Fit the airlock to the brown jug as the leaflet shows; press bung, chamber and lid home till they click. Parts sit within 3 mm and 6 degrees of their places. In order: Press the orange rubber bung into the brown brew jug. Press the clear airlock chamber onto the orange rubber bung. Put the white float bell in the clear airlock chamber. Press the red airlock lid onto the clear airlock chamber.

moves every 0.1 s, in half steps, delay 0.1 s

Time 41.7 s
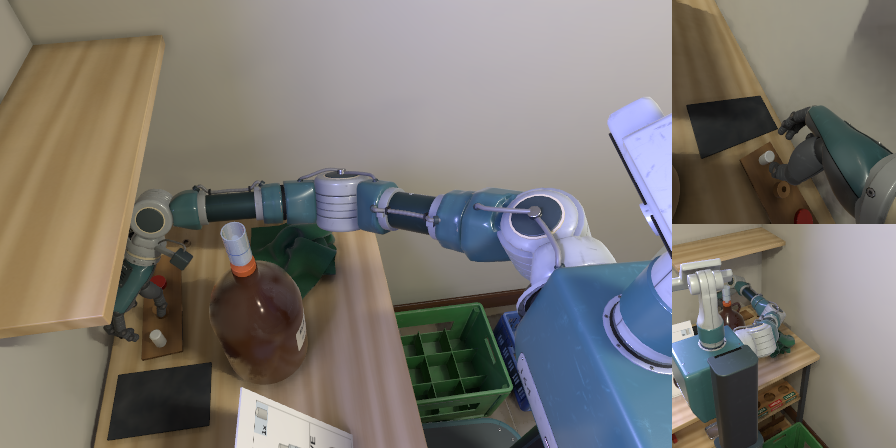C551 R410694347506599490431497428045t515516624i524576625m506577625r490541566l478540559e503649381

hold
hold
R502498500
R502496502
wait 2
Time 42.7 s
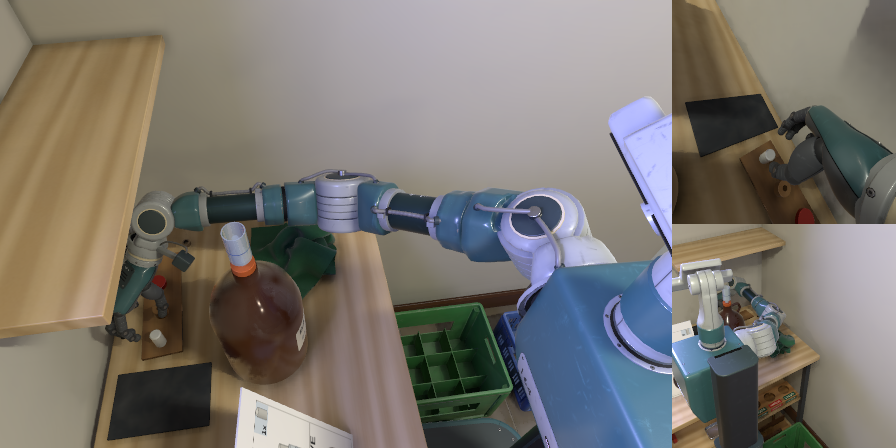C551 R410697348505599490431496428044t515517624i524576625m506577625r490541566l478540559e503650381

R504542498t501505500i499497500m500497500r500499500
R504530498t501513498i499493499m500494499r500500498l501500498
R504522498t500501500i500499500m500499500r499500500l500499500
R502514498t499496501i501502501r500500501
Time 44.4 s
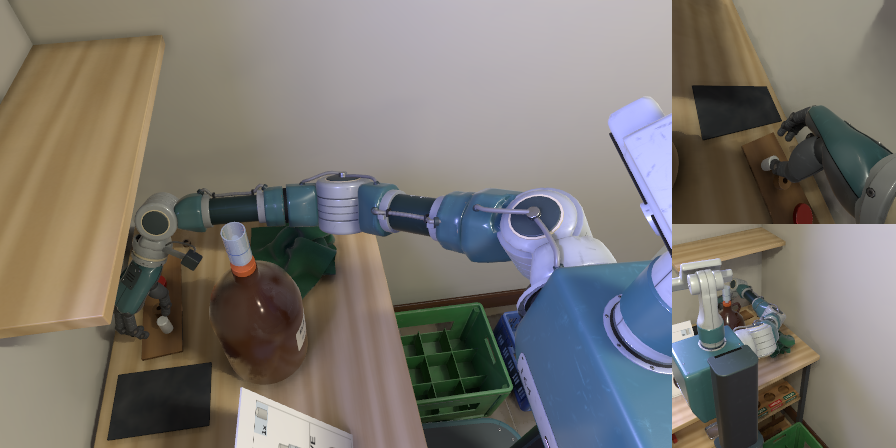C551 R411699352503600495437498422038t515520625i524574626m506573625r490540566l478539559e504650382

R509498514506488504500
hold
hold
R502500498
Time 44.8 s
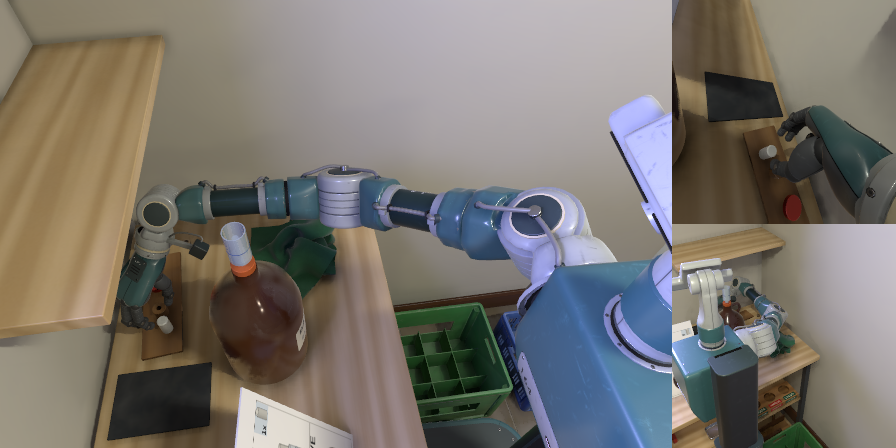C551 R412699355500600500445500417038t515520625i524574626m506573625r490540566l478539559e504649383

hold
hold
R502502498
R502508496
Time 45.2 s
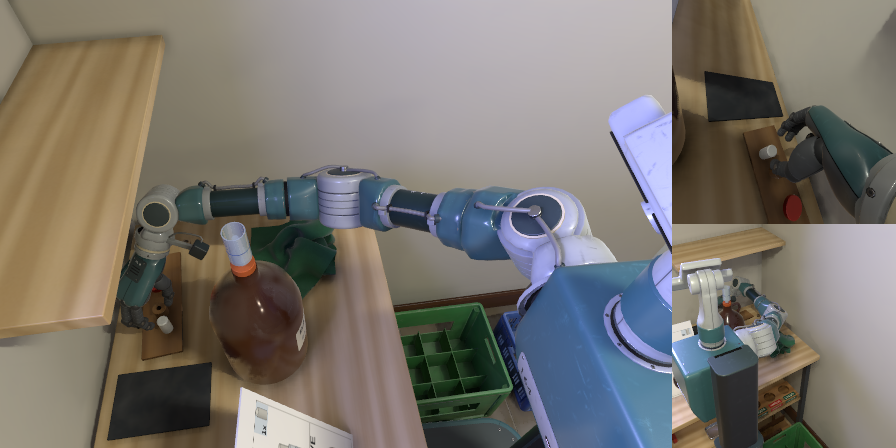C551 R412699355500600500445500417038t515520625i524574626m506573625r490540566l478539559e504649383

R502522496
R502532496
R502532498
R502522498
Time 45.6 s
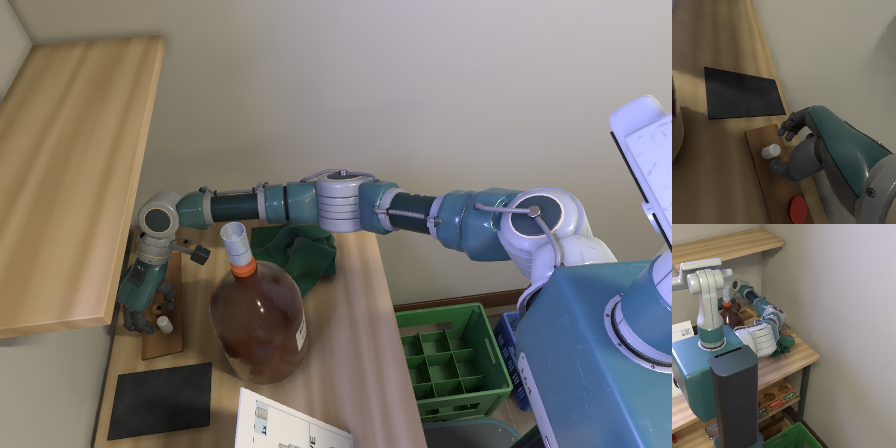C551 R412704355500600500445500417038t515520625i524574626m506573625r490540566l478539559e504651381

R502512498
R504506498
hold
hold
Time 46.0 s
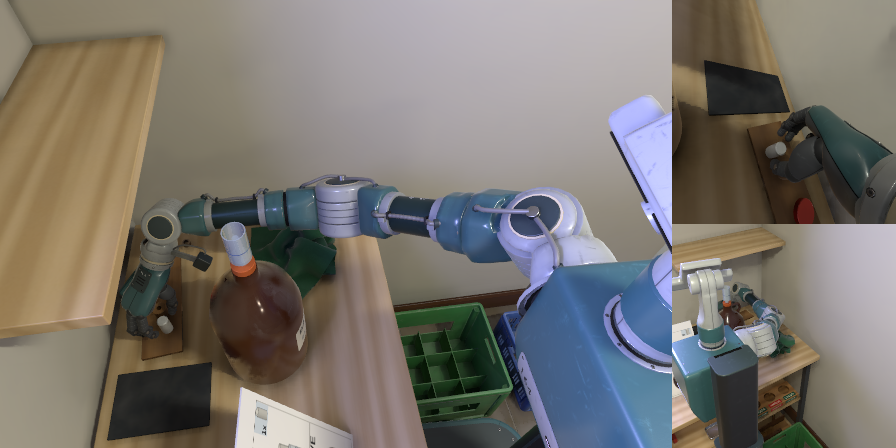C551 R412707355500600500445500417038t515520625i524574626m506573625r490540566l478539559e504652380

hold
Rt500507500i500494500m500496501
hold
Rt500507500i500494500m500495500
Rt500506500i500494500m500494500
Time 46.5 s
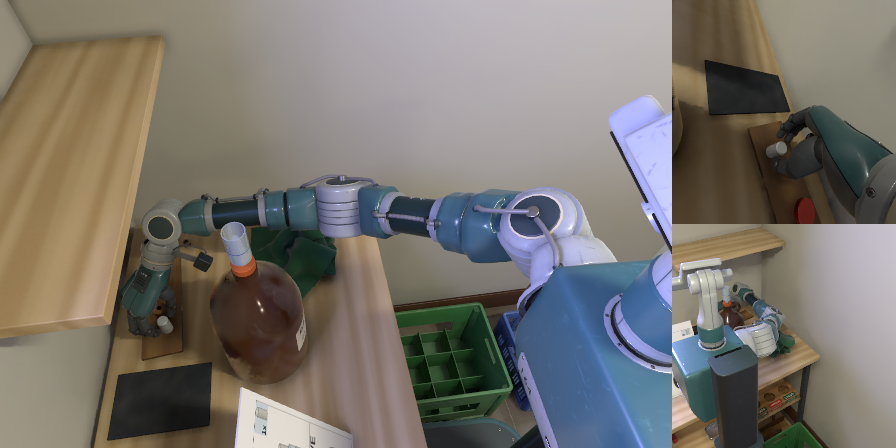C551 R412707355500600500445500417028t515526625i524569626m506570626r490540566l478539559e504652380

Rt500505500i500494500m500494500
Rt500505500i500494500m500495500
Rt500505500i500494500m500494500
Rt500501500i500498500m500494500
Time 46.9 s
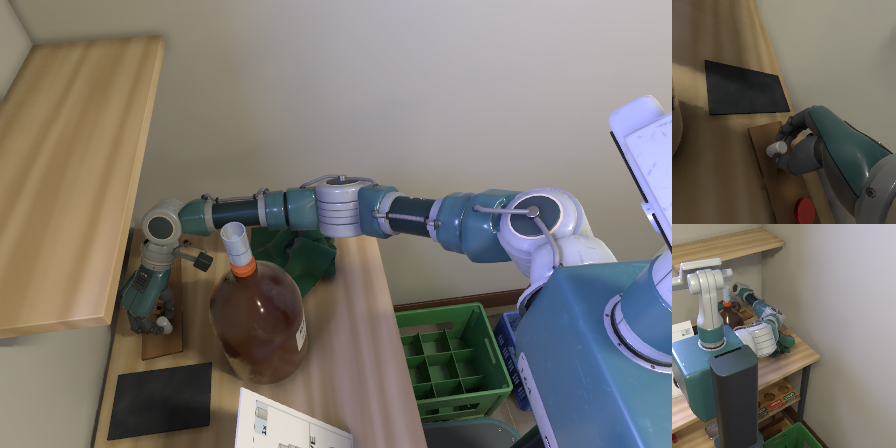C551 R412707355500600500445500417017t515531625i524562626m506563626r490540566l478539559e504652380

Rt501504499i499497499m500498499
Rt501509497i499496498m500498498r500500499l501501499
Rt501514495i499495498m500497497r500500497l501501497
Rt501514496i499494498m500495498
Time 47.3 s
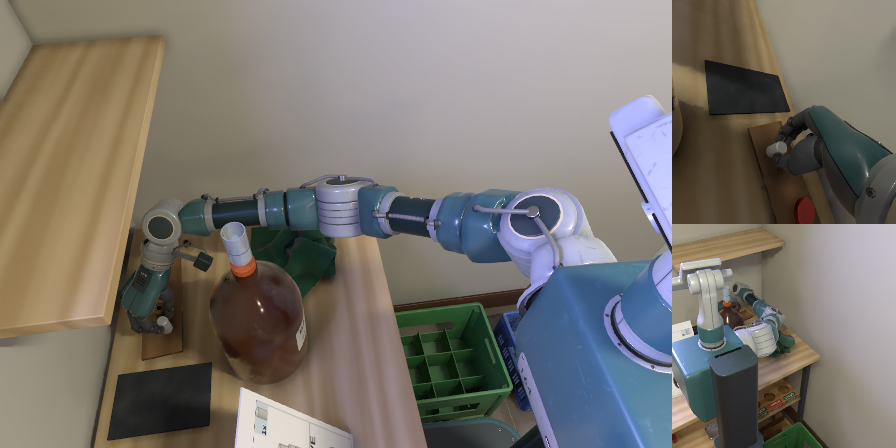C551 R412707355500600500445500417015t515532625i524561626m506562626r490540565l479539559e504652380

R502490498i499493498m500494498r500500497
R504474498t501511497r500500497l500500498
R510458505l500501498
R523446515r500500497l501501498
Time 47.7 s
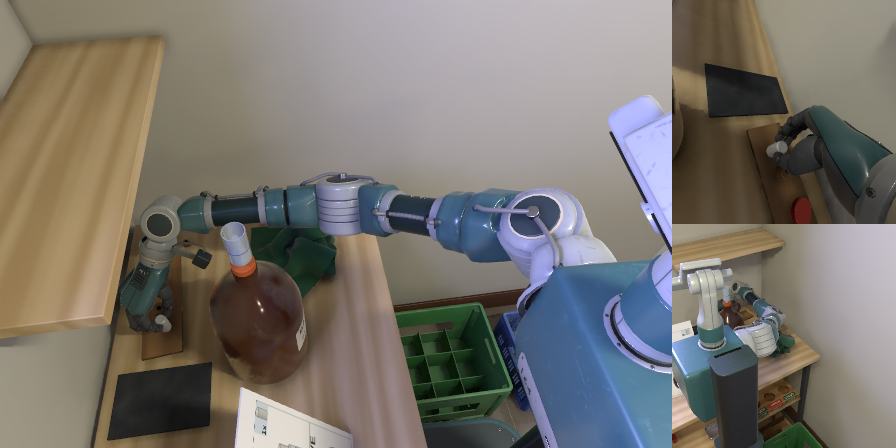C551 R412704355500600500445500417014t515533624i524561626m506562626r490540562l479540555e504651381

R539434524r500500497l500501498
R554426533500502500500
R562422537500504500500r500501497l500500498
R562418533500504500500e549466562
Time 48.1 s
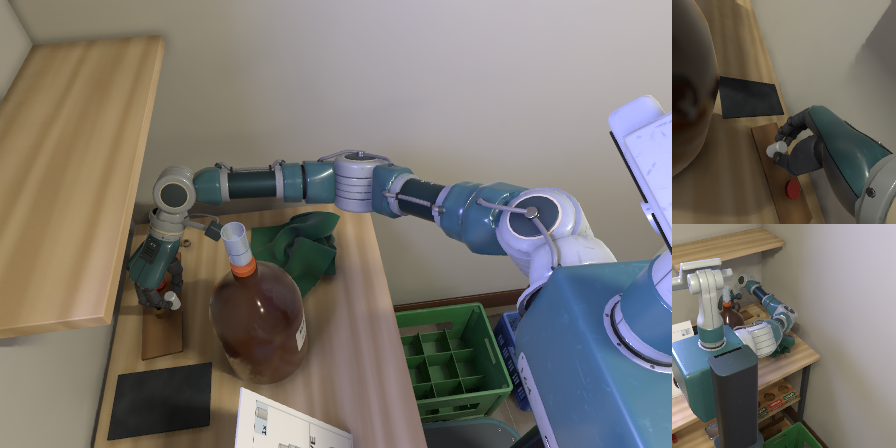C551 R421690361499600500444500417014t515533624i524561626m506562626r490540559l479541553e511648392

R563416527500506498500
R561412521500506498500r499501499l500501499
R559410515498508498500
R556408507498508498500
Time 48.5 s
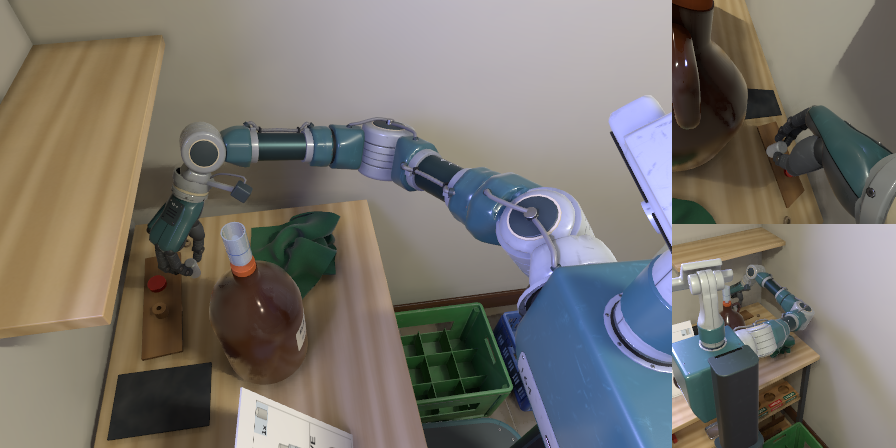C551 R434671367499600501440500420014t515533624i524561626m506562626r490541557l478541551e523640404

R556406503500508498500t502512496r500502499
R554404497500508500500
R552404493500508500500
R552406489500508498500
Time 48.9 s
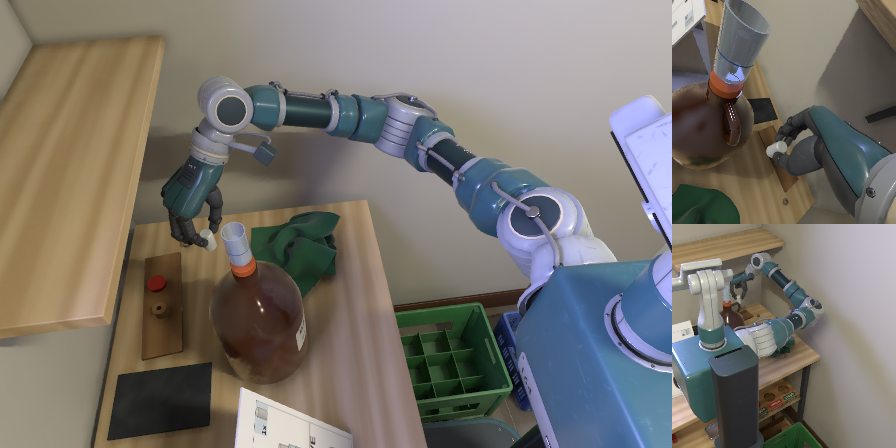C551 R445650368499600500435499424014t515533624i525561626m506562626r490543556l478542551e530632411

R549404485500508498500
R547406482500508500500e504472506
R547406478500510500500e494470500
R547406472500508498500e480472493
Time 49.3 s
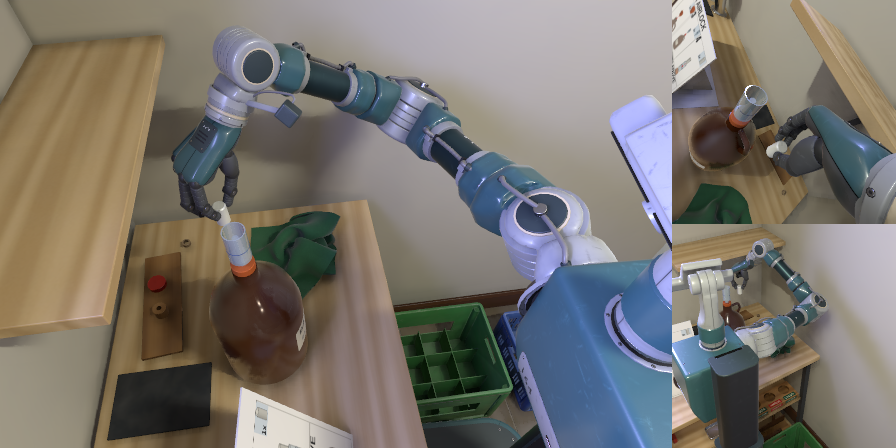C551 R455630365499600500430499428014t515533624i525561626m506562626r490543556l478542551e532626413

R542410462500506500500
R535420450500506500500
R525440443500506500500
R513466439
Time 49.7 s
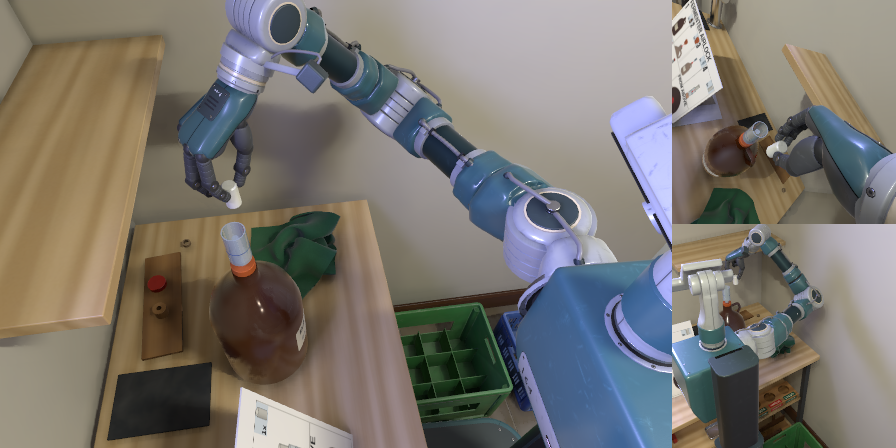C551 R464611356499600500427499432014t515533624i525561626m506562626r490543556l478542551e526621410

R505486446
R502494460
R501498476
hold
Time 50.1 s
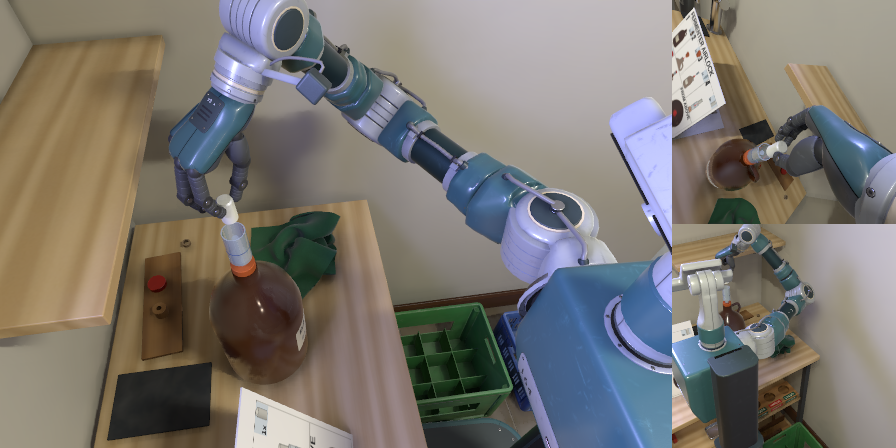C551 R464608346500600500426500433014t515533624i525561626m506562626r490543556l478542551e518619405

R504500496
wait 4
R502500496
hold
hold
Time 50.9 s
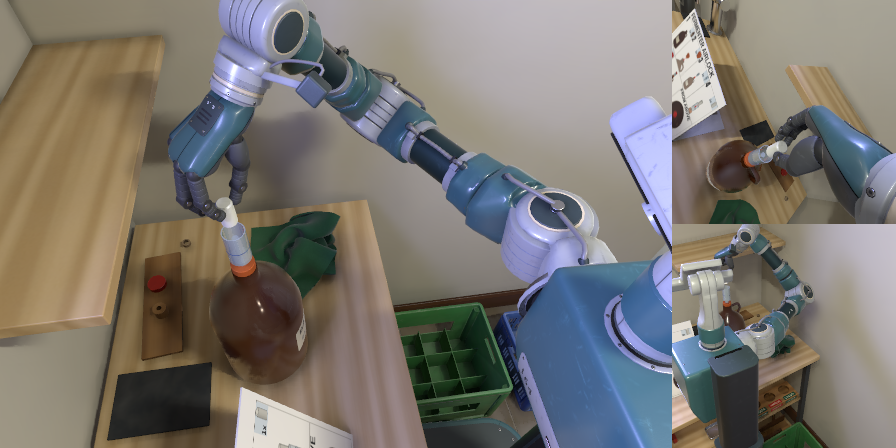C551 R464609345500600500426500433014t515533624i525561626m506562626r490543556l478542551e517619405

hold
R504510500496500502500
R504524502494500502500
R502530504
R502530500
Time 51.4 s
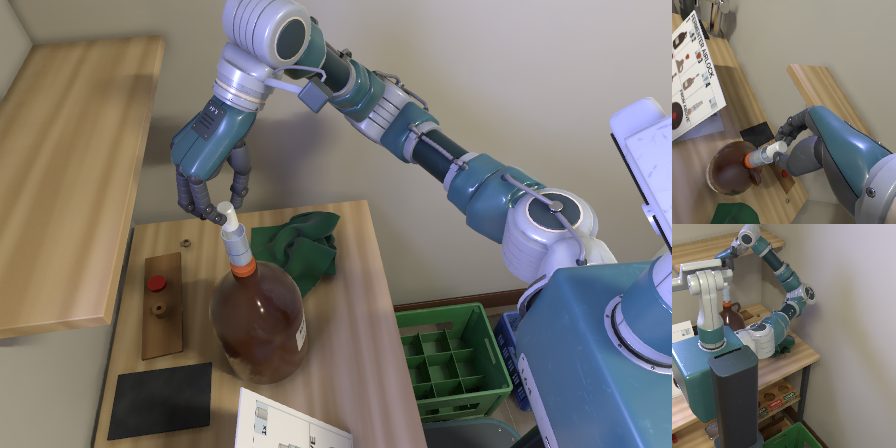C551 R464611345499600498426497433014t515533624i525561626m506562626r490543556l478542551e520621406

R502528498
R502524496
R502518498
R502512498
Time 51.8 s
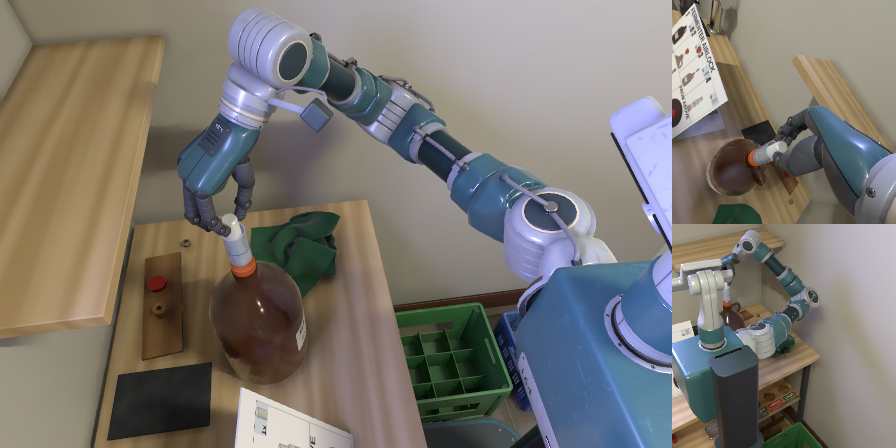C551 R464618345499600497426497433014t515533624i525561626m506562626r490543556l478542551e523623409

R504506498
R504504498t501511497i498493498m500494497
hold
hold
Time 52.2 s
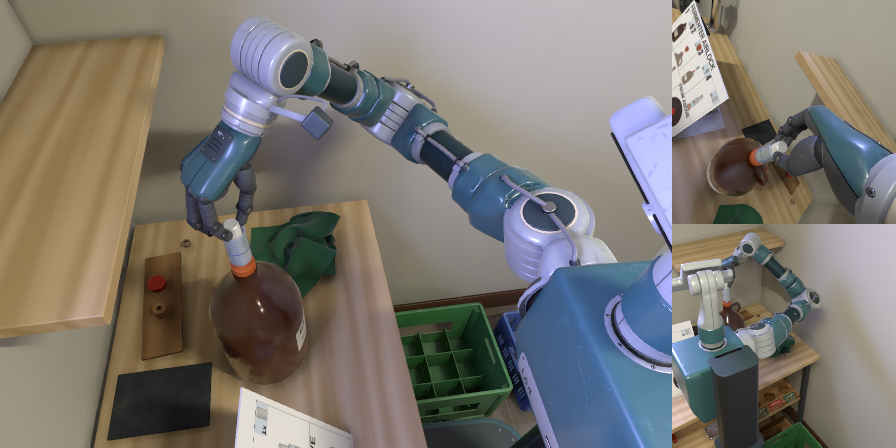C551 R464620346499600497426497433014t515533624i524561626m506562625r490543556l478542551e525624409

hold
Rt501506499i499497499m500497499
Rt500501500i501500500m500500501
Rt500499500i500501500m500501500
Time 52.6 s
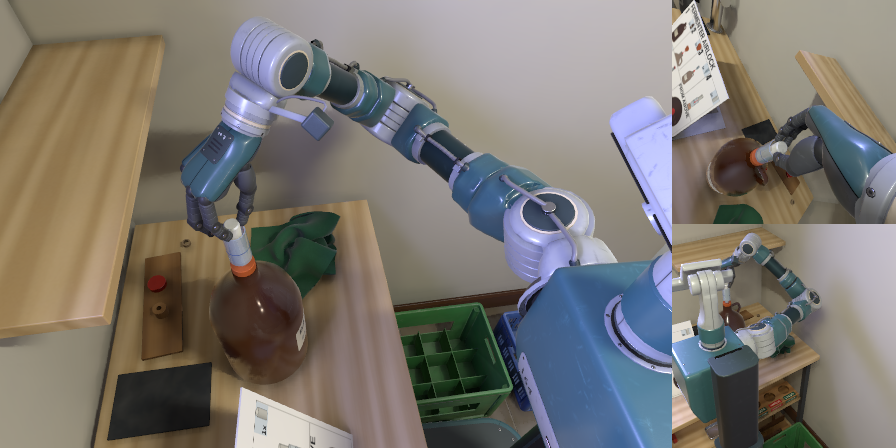C551 R464620346499600497426497433015t515532625i524561626m507562625r490543556l478542551e525624409

Rt500499500i500502500m500502500
Rt500498500i499502500m500502500
Rt500498500i500503500m500503500
Rt500496500i500505500m500505500r500498504l500499503
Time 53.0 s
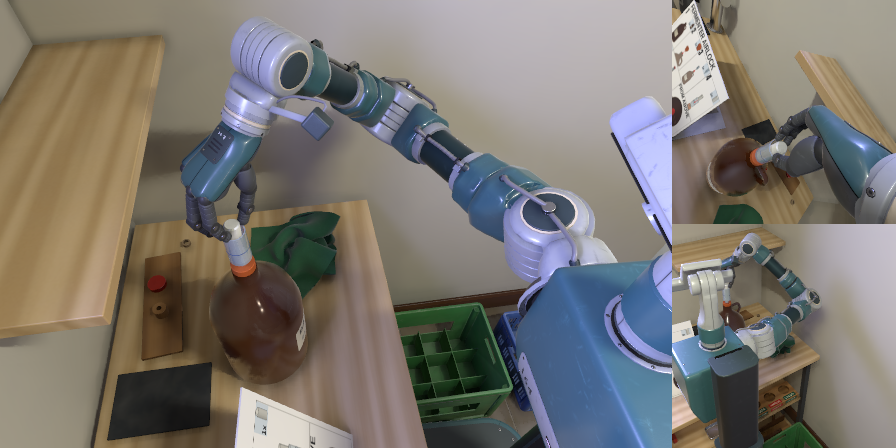C551 R464620346499600497426497433019t515530625i524563626m507564625r490543556l478542551e525624409

Rm500503500
Rr500498507l501498506
hold
Rl500500503
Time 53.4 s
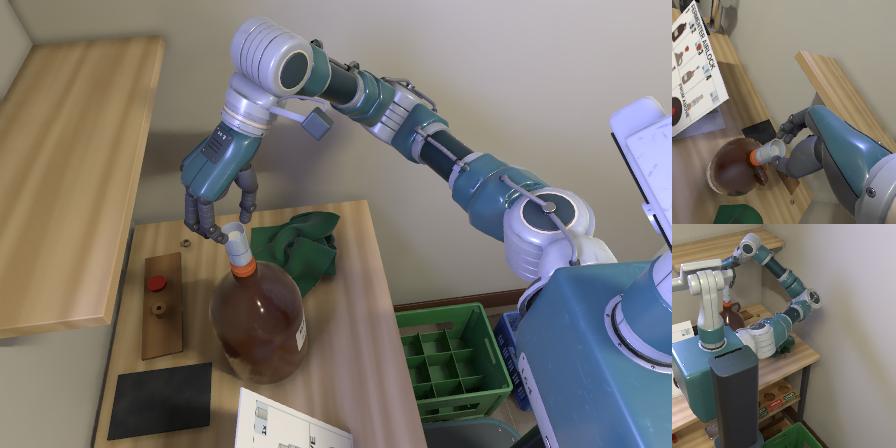C551 R464620346499600497426497433027t515526625i524568626m507568626r490541560l478540555e525624409

Rr500500502l500500502
R502496498r500500502l500500502
R502492498r500500502
R502486498
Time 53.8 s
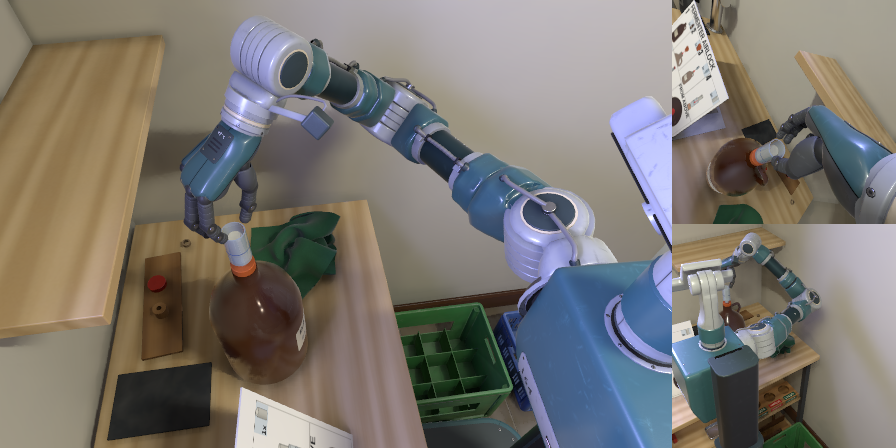C551 R464619346499600497426497433027t515526625i524568626m507568626r490541565l478539559e525624409

R504482498
R504486498
R502492498
hold
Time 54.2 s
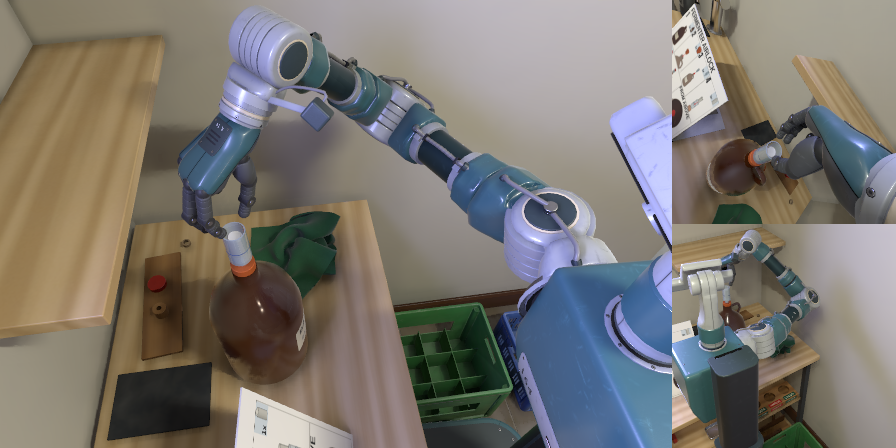C551 R464617346499600497426497433027t515526625i524568626m507568626r490541565l478540559e523623408

hold
hold
R495500510t500495500i500504500m500504500
R485502525t500490500i500510500m500510500
R476506541498502500500t500487500i500513500m500513500
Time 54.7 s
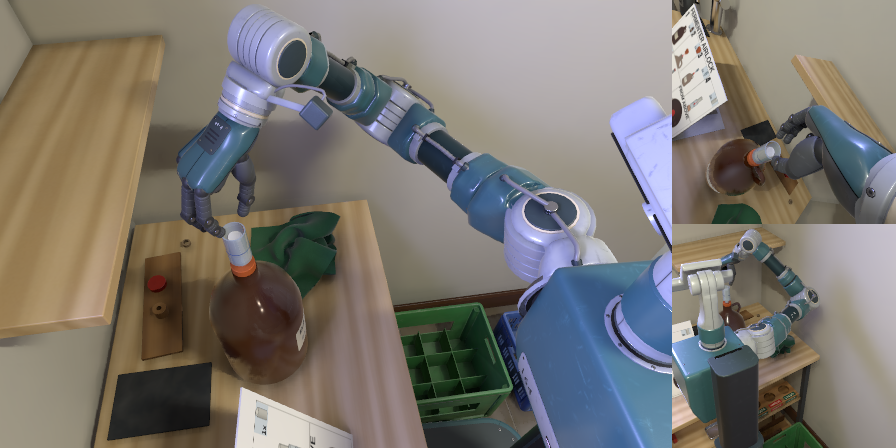C551 R463617347499600497426497433029t515525625i524569626m507569626r490541565l478540559e523623408

R469514554500504500500
R467534562500506500500
R469556566500506500500
R479574561502508502500
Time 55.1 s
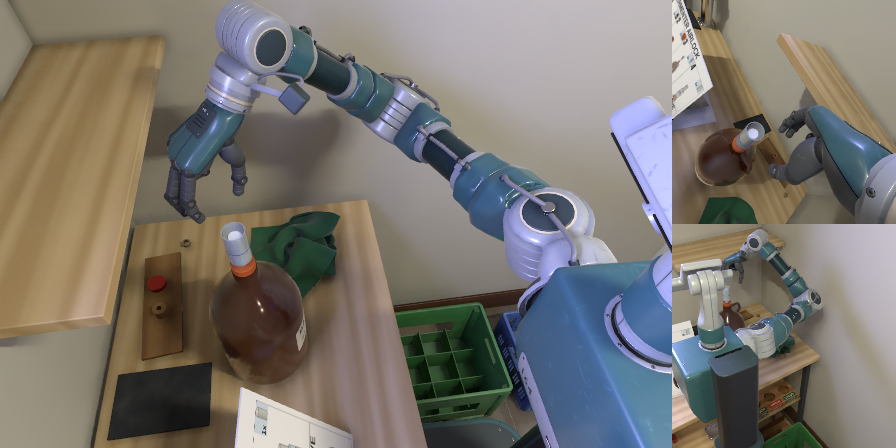C551 R457621358499600497424497435053t514513625i524581626m507581626r490541565l478540559e527624411

R487586551502510502500
R488592539502512500500
R484594533500512500500
R477596527500512500500e531494510
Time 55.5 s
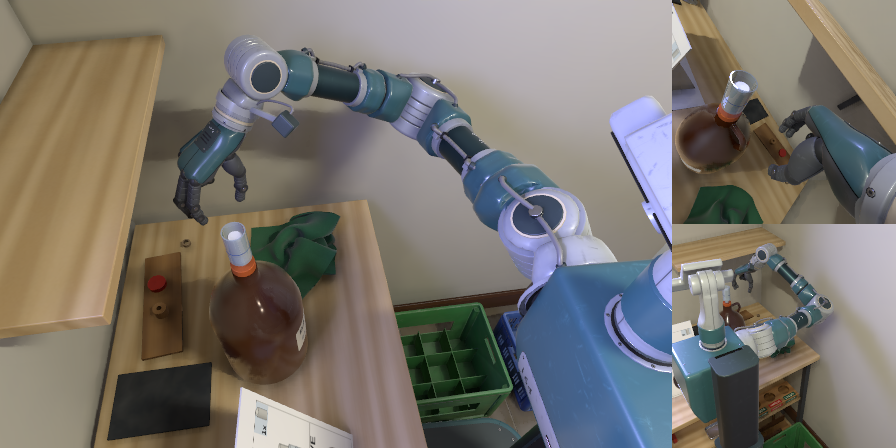C551 R452639370499600498420498440054t515512625i524582626m507581626r490541565l478540559e539626416

R471596526500512500500e518504505
R463590522502512500500
R451586517502512500500
R439580511502512502500
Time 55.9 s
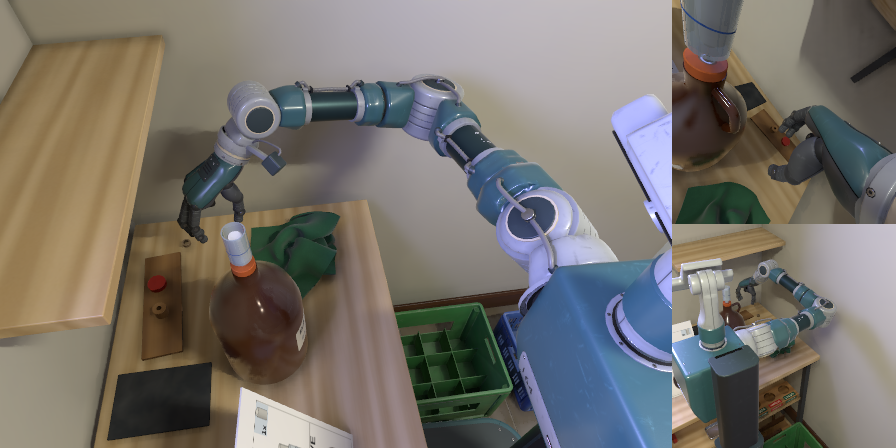C551 R446660377499600498415498448054t515512625i524582626m507582626r490541565l478540559e542628416

R430574510500512502500
R422564506500512500500
R416558504502512500500
R414554501502512502500
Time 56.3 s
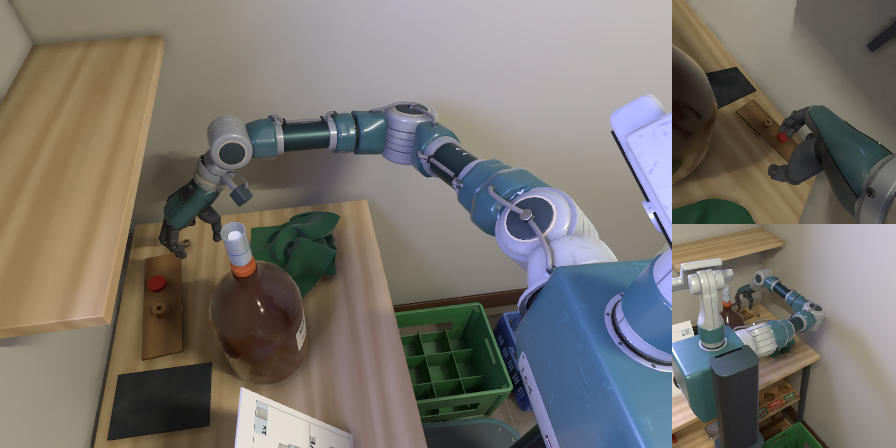C551 R431677380500600498410499456054t515512625i524582626m507582626r490541565l478540559e531638410

R412550501502510502500
R416548500502508502500
R420548498502508502500
R436544497
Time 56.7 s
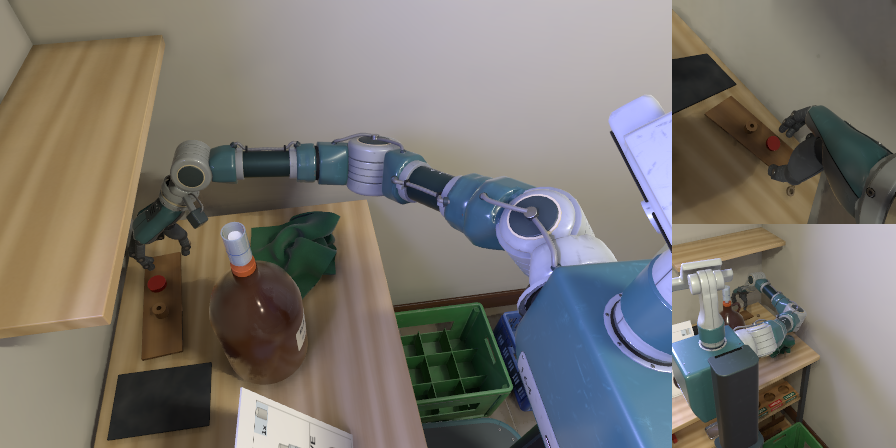C551 R412690381500600499407500462054t515512625i524582626m507582626r490541565l478540559e515645397

R452536499
R472528497
R488520497
R498510498
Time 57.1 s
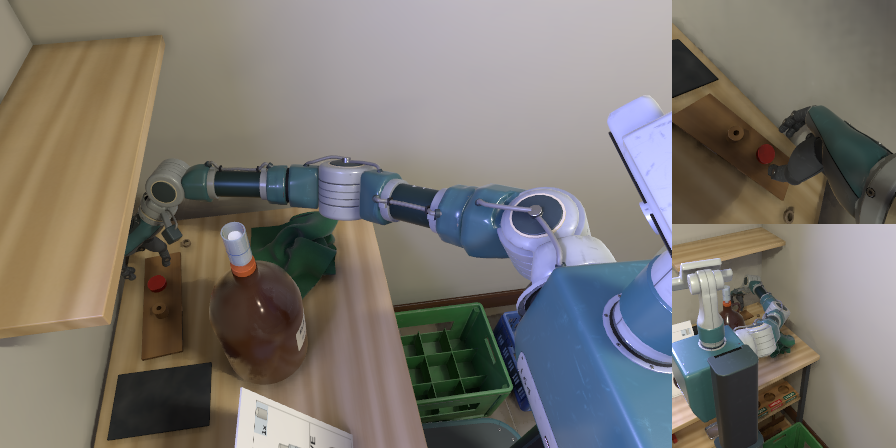C551 R401699381500600499407500464054t515512625i524582626m507582626r490541565l478540559e504646385

hold
hold
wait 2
R502496498
hold
